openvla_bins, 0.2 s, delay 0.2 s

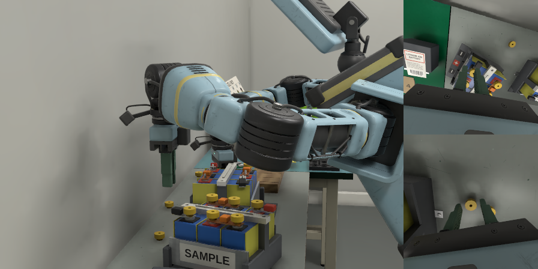R 65 162 1759, 2 98 18, -17 -17 97, 42. L -69 94 1174, 2 98 19, 19 -19 96, 16. Base. Camera 511, -2 -98 -18

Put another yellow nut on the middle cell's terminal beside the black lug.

128 128 128 128 128 128 4 128 128 128 128 128 128 37 128 128 128
